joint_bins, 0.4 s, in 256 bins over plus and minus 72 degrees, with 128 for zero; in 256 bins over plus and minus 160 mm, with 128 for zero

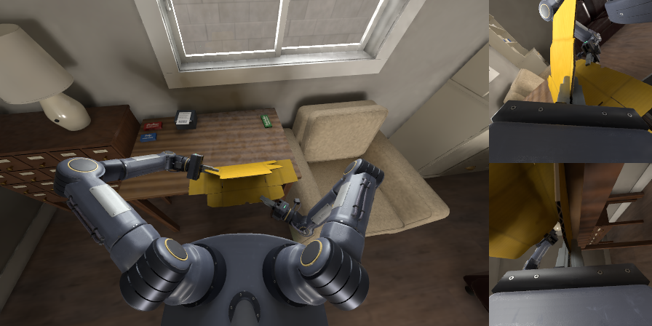R joints 36 82 -6 116 93 80 -120, 362 -88 761, 57 82 0, 0 0 -100, 3. L joints 46 65 34 87 20 72 9, 444 130 876, -18 -97 -15, -73 23 -64, 2. Torso joints 501. Base. Head 0 54. Camera 44 0 1505, 58 0 -81, 0 -100 0

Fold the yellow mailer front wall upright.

128 128 128 128 128 128 128 0 129 128 128 130 126 126 123 0 128 128 128 128 128 128
